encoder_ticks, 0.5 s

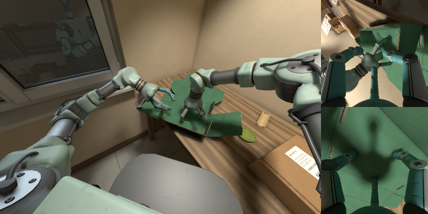R joints 108 5 -128 77 -80 71 133, 548 -19 17, 0 1 -100, 7 100 1, 97, tips 0 -57 147, 48 28 147, -49 30 146. L joints 59 46 -49 100 -88 82 107, 487 97 126, -4 -86 -51, 3 51 -86, 55, tips 0 30 145, 33 -19 146, -33 -19 147. Torso joints 256. Base. Camera 101 25 496, 69 20 -70, 29 -96 0
3276,2101,590,2926,1137,2854,3558,97,0,-57,147,48,28,147,-49,30,146,2723,2566,1491,3189,1043,2982,3265,55,0,30,145,33,-19,146,-33,-19,147,256,0,0,2048

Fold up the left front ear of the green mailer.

3270,2097,584,2928,1132,2850,3560,96,0,-54,147,54,26,147,-46,27,147,2707,2562,1491,3180,1049,2976,3251,70,0,54,148,33,-19,146,-32,-19,146,256,0,0,2048
